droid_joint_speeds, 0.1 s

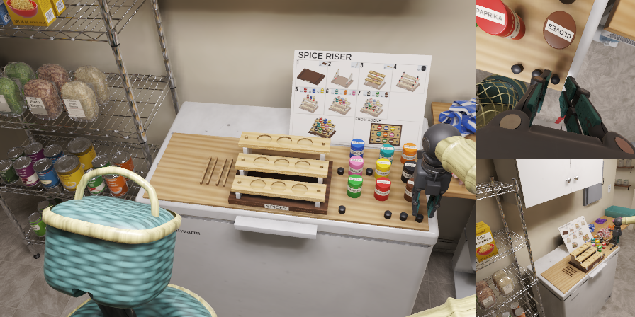R joints 170 64 3 106 -67 -75 23, 607 -593 70, 0 1 -100, -12 -99 -1, 28. Torso joints 495. Camera -277 -271 1077, 72 14 -68, 11 -99 -8

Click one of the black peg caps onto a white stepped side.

[-0.02, 0.02, 0.03, 0.02, -0.05, -0.03, -0.05, 0.75, 0.005]
